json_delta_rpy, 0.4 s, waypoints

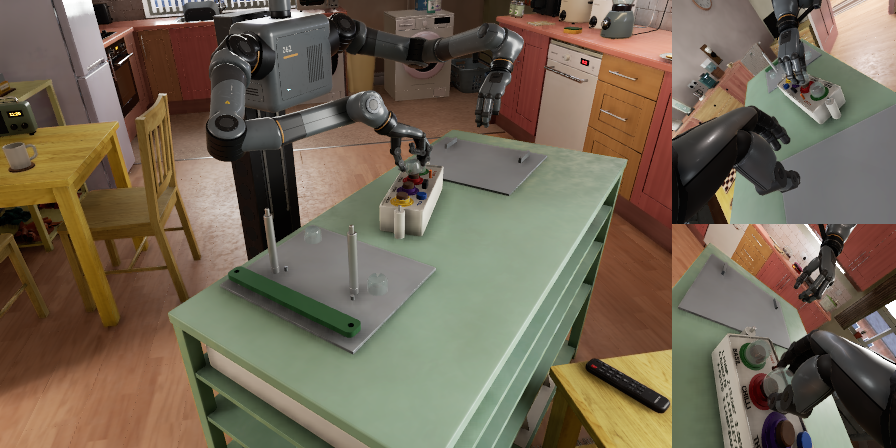R 512 -7 989, 19 7 -98, 48 86 15, 37, tips 18 19 124, 26 72 125, 6 73 125, -13 42 58. L 595 265 1050, 0 0 -100, -17 98 0, 43, tips 16 -17 124, 26 -76 125, 6 -76 124, -13 -40 66. Base. Camera 1159 -1084 1512, -57 66 -49, 77 63 -5

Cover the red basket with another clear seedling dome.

{"right": {"position": {"x": -2.5, "y": 0.0, "z": -11.2}, "rotation": {"roll": 0.0, "pitch": 0.0, "yaw": 1.0}, "grip": 0.23, "thumb": {"thumb_x": 0.0, "thumb_y": 7.0, "thumb_z": -0.8}, "index": {"index_x": 0.0, "index_y": -3.8, "index_z": -0.5}, "middle": {"middle_x": 0.0, "middle_y": -3.4, "middle_z": -0.7}, "ring": {"ring_x": 0.1, "ring_y": 0.1, "ring_z": -0.1}}, "left": {"position": {"x": 0.0, "y": 0.1, "z": 0.0}, "rotation": {"roll": -0.1, "pitch": 0.0, "yaw": 0.0}, "thumb": {"thumb_x": 0.1, "thumb_y": -0.1, "thumb_z": 0.0}, "index": {"index_x": 0.3, "index_y": 0.0, "index_z": 0.0}, "ring": {"ring_x": -0.2, "ring_y": -0.1, "ring_z": -0.7}}}
